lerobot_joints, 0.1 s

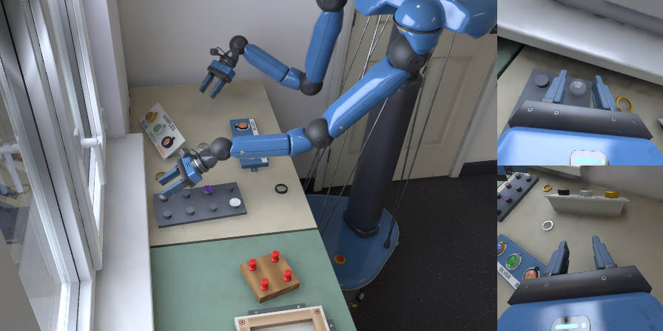R joints 41 -1 118 47 -89 126, 493 -355 118, 72 34 -60, 42 -91 0, 45. L joints -16 34 56 -15 -33 -162, 798 45 68, 85 -9 -53, -11 -99 0, 49. Torso joints 641. Base. Camera 1111 1255 1238, -34 -67 -65, -91 42 4
{"right_j1.pos": 40.5, "right_j2.pos": -0.9, "right_j3.pos": 117.9, "right_j4.pos": 46.8, "right_j5.pos": -88.8, "right_j6.pos": 125.8, "right_grip.pos": 48, "left_j1.pos": -15.9, "left_j2.pos": 33.8, "left_j3.pos": 56.0, "left_j4.pos": -15.4, "left_j5.pos": -33.0, "left_j6.pos": -161.8, "left_grip.pos": 52, "t1.pos": 640.7, "forward.pos": 0.0, "left.pos": 0.0, "turn_left.pos": 0.0}

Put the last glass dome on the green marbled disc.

{"right_j1.pos": 40.6, "right_j2.pos": -0.9, "right_j3.pos": 118.0, "right_j4.pos": 46.8, "right_j5.pos": -88.8, "right_j6.pos": 125.8, "right_grip.pos": 48, "left_j1.pos": -15.9, "left_j2.pos": 35.1, "left_j3.pos": 51.5, "left_j4.pos": -16.9, "left_j5.pos": -29.9, "left_j6.pos": -160.0, "left_grip.pos": 52, "t1.pos": 640.6, "forward.pos": 0.0, "left.pos": 0.1, "turn_left.pos": 0.0}
